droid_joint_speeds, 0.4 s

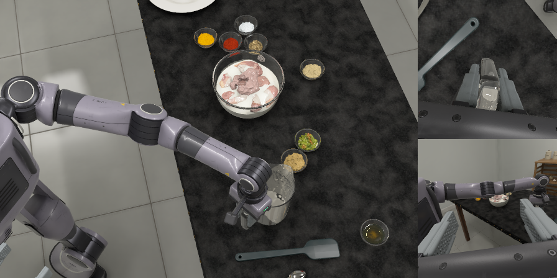R joints 48 30 -15 125 -71 66 -21, 339 -60 419, -2 100 -7, 100 3 8, 94. L joints 75 27 -50 36 -119 98 -100, 600 353 106, -2 -10 -100, -97 23 0, 26. Torso joints 351. Camera 874 -172 1568, -28 40 -87, 85 52 -4

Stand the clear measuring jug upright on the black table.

[0.00, 0.00, 0.00, 0.00, 0.00, 0.00, 0.00, 0.00, -0.02, 0.00, 0.00, 0.00, 0.00, -0.02, 0.00, 1.00, 0.000]
